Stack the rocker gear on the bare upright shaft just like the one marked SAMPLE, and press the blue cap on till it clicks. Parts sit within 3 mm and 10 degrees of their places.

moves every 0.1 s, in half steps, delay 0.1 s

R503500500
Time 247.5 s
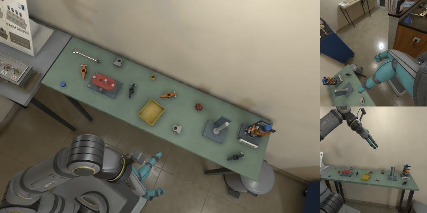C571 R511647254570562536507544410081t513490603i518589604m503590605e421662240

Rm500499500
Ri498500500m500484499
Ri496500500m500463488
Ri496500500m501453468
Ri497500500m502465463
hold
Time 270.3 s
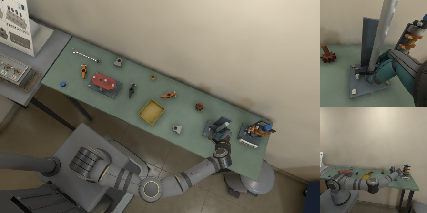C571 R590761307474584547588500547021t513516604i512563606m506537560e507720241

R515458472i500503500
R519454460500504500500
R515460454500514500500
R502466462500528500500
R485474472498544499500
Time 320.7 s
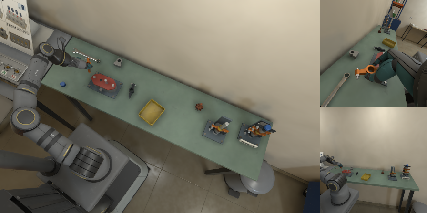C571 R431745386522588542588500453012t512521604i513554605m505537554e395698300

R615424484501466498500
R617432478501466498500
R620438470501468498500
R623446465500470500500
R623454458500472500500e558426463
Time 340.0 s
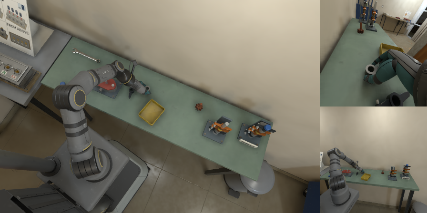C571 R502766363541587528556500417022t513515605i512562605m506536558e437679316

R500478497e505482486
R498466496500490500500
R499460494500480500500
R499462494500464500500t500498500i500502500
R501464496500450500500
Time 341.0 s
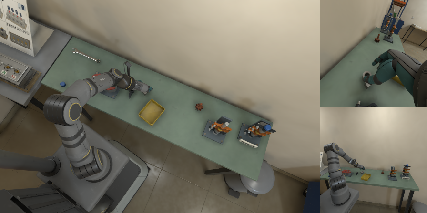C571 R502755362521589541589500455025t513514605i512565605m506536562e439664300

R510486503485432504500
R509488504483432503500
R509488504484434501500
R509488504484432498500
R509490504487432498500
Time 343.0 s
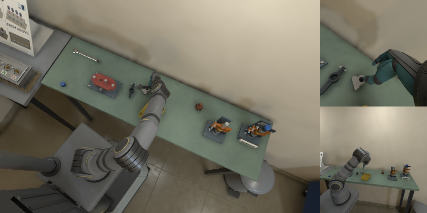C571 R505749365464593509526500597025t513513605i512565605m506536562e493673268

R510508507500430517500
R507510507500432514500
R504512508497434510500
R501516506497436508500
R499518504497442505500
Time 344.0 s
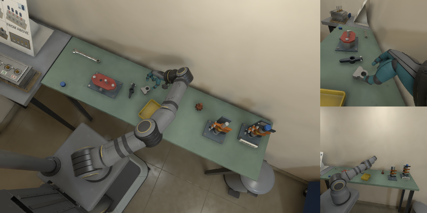C571 R506755366458586472444500583025t513513605i512565605m506536562e504704292

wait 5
R498500499
hold
hold
hold
R492512494500498500500
R483528490
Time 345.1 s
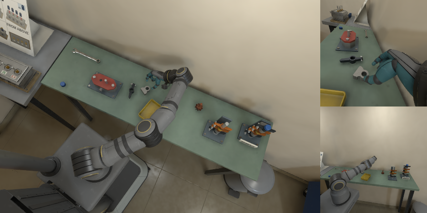C571 R506756366458586472444500583025t513513605i512565605m506536562e504704292

R476544485
R478548486t500503500i500497500
R484544488t500506500i500494500
R492532494
R497518498t500505500i500494500
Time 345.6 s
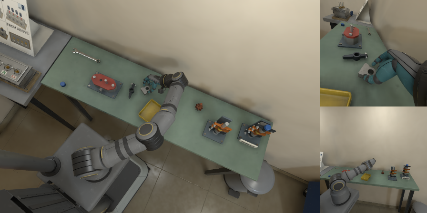C571 R502764363458586472443500582021t513516605i512563605m506536562e506704289

Rt500504500i500494500
Rt500504500i500494500
Rt500504500i501494500
Rt500503499i501495499
Rt500509498i501490497m500500498
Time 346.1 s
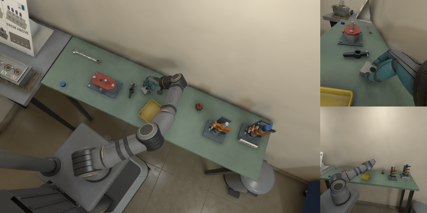C571 R501766363458586472443500582013t513521605i513556606m506536562e506705288

Rt501511497i502489496m500500497
Rt501509498i501492498
Rt501511498i501491498m500500497
R500496500m500500497
R501482498
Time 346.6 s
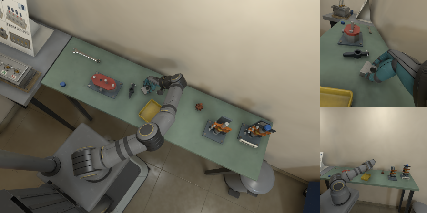C571 R502766363458586472443500582011t513522604i513555605m506536559e506705288

R505462496500504500500m500500497
R516446492500516500500
R525438486500530500500
R536440477500546500500m500500498e502450428
R542444469500556500500
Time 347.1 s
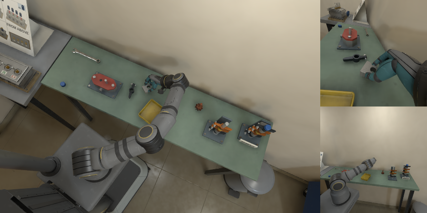C571 R504758362456587475451500587011t513522605i512555606m506536555e506700284

R550450462500564500500
R550454462500568500500m500501499
R549458459500570500500t501510497i502489496
R548462461500570500500t501509498i502490497
R547464458500568500500t501510497i502489497
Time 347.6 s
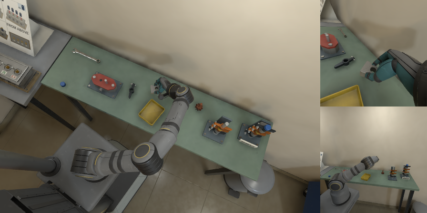C571 R514747355450587498497500600011t513522605i513555606m506537553e503686265

R546464459500568500500t501513496i502487496
R546462459500568500500t501510498i501490498
R546464459500570500500
R547464458500570500500t501511497i502488496
R549462456500568500500t501509498i502490497
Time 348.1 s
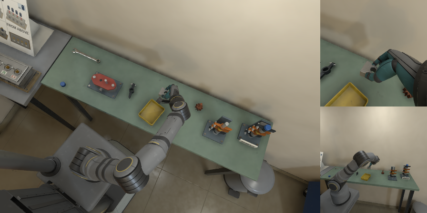C571 R524739347457587524548500587011t513522605i513555606m506537553e490672253

R554462452500568500500i501490497
R559460449500568500500t501510498
R568460446500570500500
R578458443500570500500t501511497
R590458436500568500500
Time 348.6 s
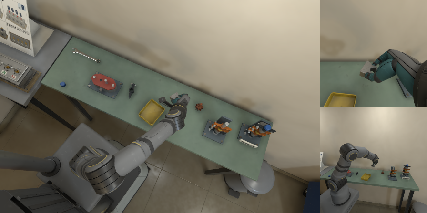C571 R537731336475587543586500550012t513522605i513554605m506537553e473660255

R600458432500566500500t501513496i502488496
R612458430500564500500t501515496i502485495
R616460431500562500500t502517495i503483494
R618464432498560499500t501519494i503482493
R619470433498556499500t502520493i504480492
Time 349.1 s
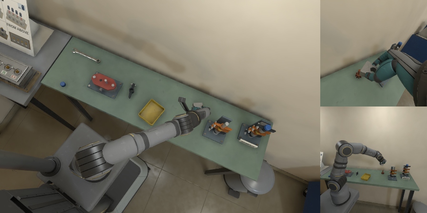C571 R560721322498586551600501502011t513522604i513554605m506537553e468657264

R617480439498552499500
R610490449498548499500i503481493e563532523
R586506466498536499500t502520494
R562518483497524498500
R533520494
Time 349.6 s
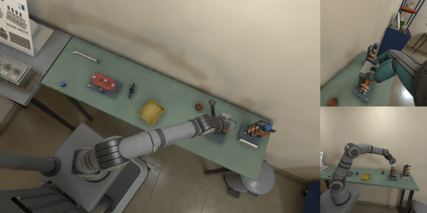C571 R586717309518586548593501464010t513523604i514554605m506537553e479663269

hold
R503504500500502500500t502514496i501486496
R500500500t502509498i500491498
hold
Ri501490497
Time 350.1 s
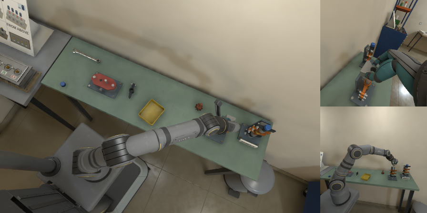C571 R590719308520586546591500459011t513523604i513555606m506537553e482665270

R500506503498504499500
R500510503500508500500
R500514503500508500500
R500512500
R500512500
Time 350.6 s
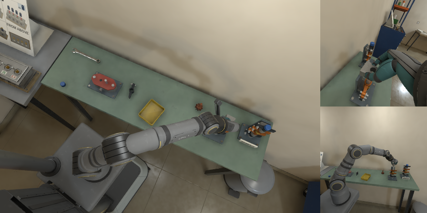C571 R590721308522586545590500456011t514522605i513554605m506537553e482665272

R500512500
R500518500
R500522500
R499536502t500511497i502490497
R499540502t500512496i502487496
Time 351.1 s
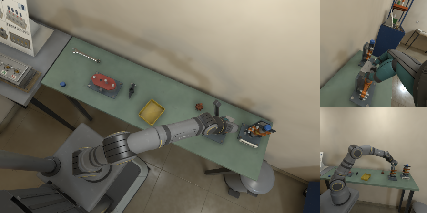C571 R590724308522587545589500455011t514522604i513555605m506537553e483666273

R500542500t500509498i501490498
R500538500i501490497
R500528500t501511497i502488496
R500520500t501509498i502490497
R500514500
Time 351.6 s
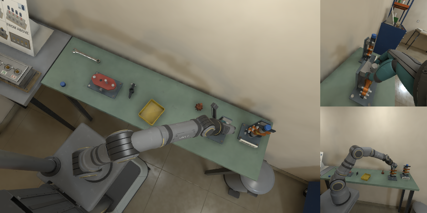C571 R590733308522587545589500455011t513522604i513555605m506537553e485667274

R500510500
R500506500
hold
hold
hold
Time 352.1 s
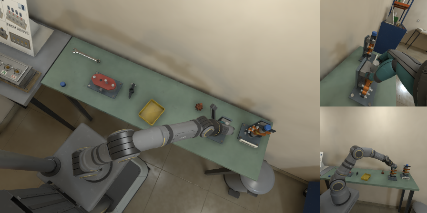C571 R590735308522587545589500455011t514522604i513555605m506537553e485668275

Rt500505499i500495499
Rt499500500i500499500
Rt500499500i500501500
Rt500498500i500502500
Rt500498500i500502500
Rt500497500i500503500
Rt500495500i500506500m500499503
Rm500500505
Rm500500505
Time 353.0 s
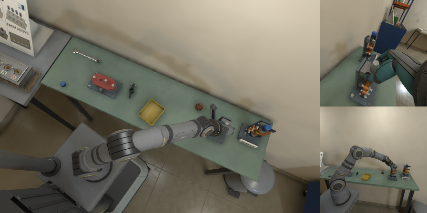C571 R590735308522587545589500455019t513517605i513561606m506537554e485668275

Rm499500505
Rm499500505
hold
R498492499m500500502
R496478495
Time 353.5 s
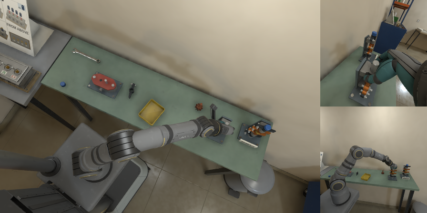C571 R590735308522587545589500455022t513515605i513563606m505537562e485668275

R488462479i500501500
R476452458500502500500
R463456452499504502500
R451470462496510502500
R434492492494516505500
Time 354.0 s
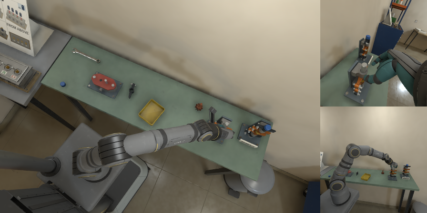C571 R585727301523587544589500454023t513515605i513564606m505537562e480663271

R413510522491522506500
R398520543490526507500
R390526554491524506500
R386528559492522504500
R385532561494518505500
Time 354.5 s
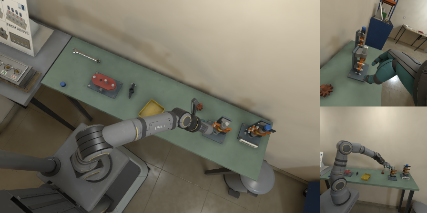C571 R565730307526590535580500440023t513515605i513564606m505537562e466658275

R386532563494516505500
R387530565495514507500
R387530565495514504500
R387530565497514505500
R386530566497514505500
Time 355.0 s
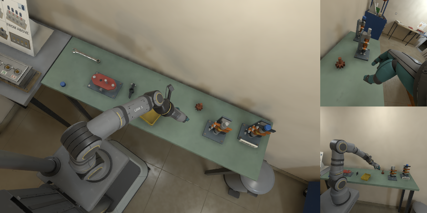C571 R539736320528592528572500431023t513515605i513564606m505537562e457656276

R386530566497512505500
R386530566497512505500
R386530566497512505500e509510536
R388530567498514503500
R389530566498514503500
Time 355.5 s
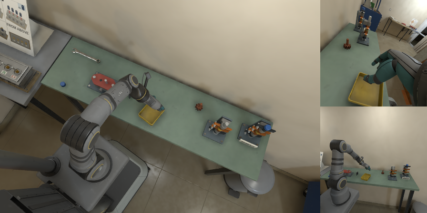C571 R514743335528593524565500424023t513515605i513564606m505537562e456656282

R390532568498512503500
R391534567498512503500
R392536568499512504500
R393540566499512504500e488540575
R408542560499510504500e465540573
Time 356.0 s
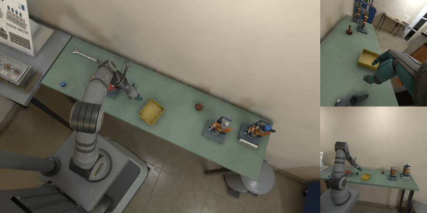C571 R489750350528594519557500418023t513515605i513564606m505537562e458662295

R433542548498508503500e450536563
R460532533e456526545
R483518517
hold
hold
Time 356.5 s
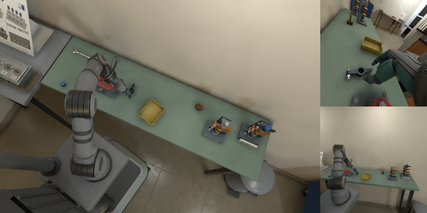C571 R477758358528595517553499415023t513515605i513564606m505537562e450669307

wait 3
R503500500
hold
hold
R514510505
R522522511
R527536514
R523542512t500503500i500497500
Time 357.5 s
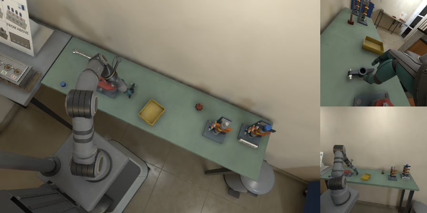C571 R479759359528595517553500415023t513515605i513564606m505537562e451670309

R517536507t500505500i500494500
R509528504
R504516501t499505500i499494500
Rt499504500i500494500
Rt499504500i500494500
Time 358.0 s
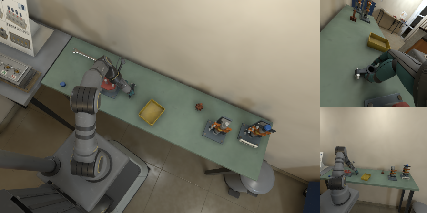C571 R482767361528595517553500415015t513520605i513559606m505537562e452674313

Rt500503499i500496499
Rt501509498i501490497m500500498
Rt501515496i502485495m500500497
Rt502517495i503484494
Rt502518495i503483495m500500497
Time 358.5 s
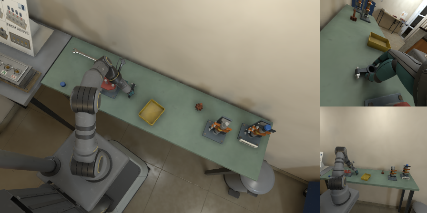C571 R482767361528595517553500415012t513521604i512555605m505537561e452674313

hold
R501494498500498500500i502484495m500500497
R502478497
R509456494500496500500
R529432484502492501500m500500498
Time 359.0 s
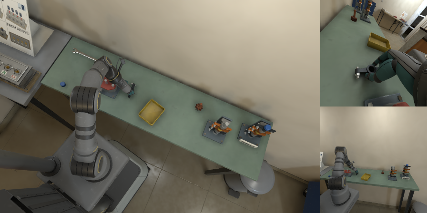C571 R482766361527595517554500416012t513522604i513555606m505537557e452674312

R553418471500486500500
R576414459500480500500
R594418451500476500500t501517495m500501498
R602424447500474500500
R606428448500470500500
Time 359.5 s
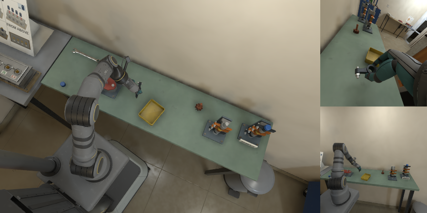C571 R494749355525595521563500423012t513522604i512555606m505537554e453663299

R607430446498468499500
R607432446498466499500
R607434446500462500500
R606436448501458498500
R599442451501456498500
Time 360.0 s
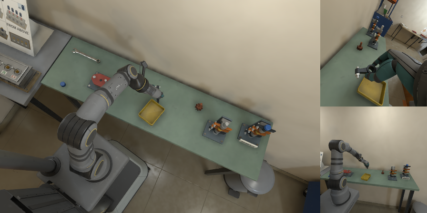C571 R517734343519595526581500441012t513522604i512555606m505538553e454656282

R591448455501454498500
R584456459500454500500
R580462461500454500500
R581466459500454500500
R585470457498454499500
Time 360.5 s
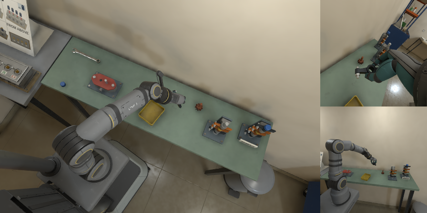C571 R537723333508595531596501472012t513522604i512555606m505538553e453655273

R593474453500454497500
R599476448500454497500
R608480442501454498500
R615480439501452498500
R619486440501454498500
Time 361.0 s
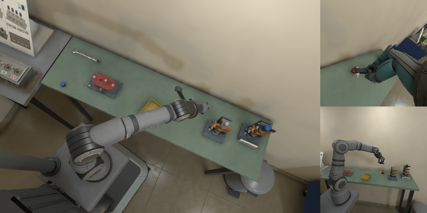C571 R557717322497595532600501506012t513522604i512555606m505538553e462656275

R621490441501456498500
R618500445501458498500
R609508448501462498500
R583522463501472498500
R551528480501482498500
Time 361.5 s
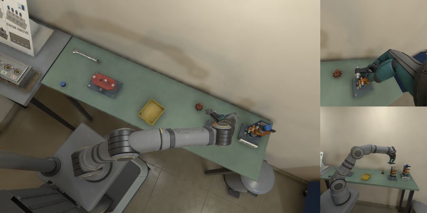C571 R583716309487595529592501539012t513522604i512555606m505538553e488670275

R522520496
R507508500
R502500501
hold
hold
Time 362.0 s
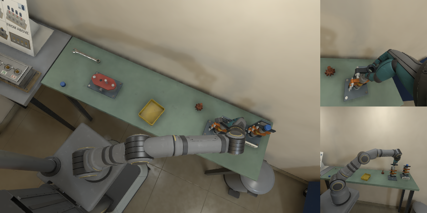C571 R590720307485595529589500546012t513522604i512555606m505538553e497678273

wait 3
R499498502
hold
hold
R500504503500494500500
R500510503500490500500
R500514503500490500500
R499514502
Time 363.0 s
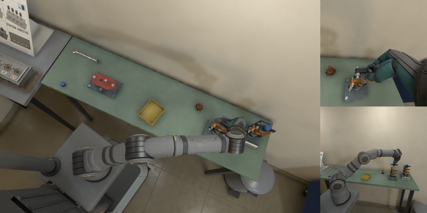C571 R590721307484595528587500548012t513522604i512555606m505538553e497679273

R499510502
R500512500
R500516500
R500520500
R500524500
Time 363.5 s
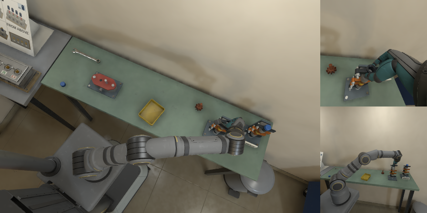C571 R590724307484595528586500550012t513522604i512555606m505538553e498680273

R500524500
R500522500
R500516500
R500510500
R500508500
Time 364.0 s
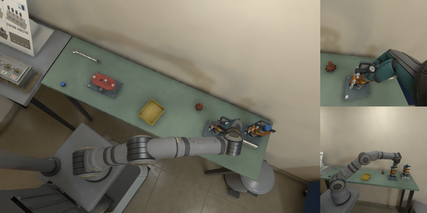C571 R590729307484595528586500550012t513522604i512555606m505538553e498680273

hold
hold
hold
Rt500513496i502487496
Rt500504499i501496499
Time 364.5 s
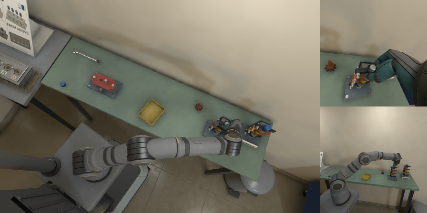C571 R590730307484595528586500550012t513522604i512555606m505538553e498680273

Rt500499500i500501500
Rt500499500i500501500
Rt500498500i500501500
Rt500498500i500502500
Rt500495500i500507500m500500501
Rt500496500i500506500m500499504
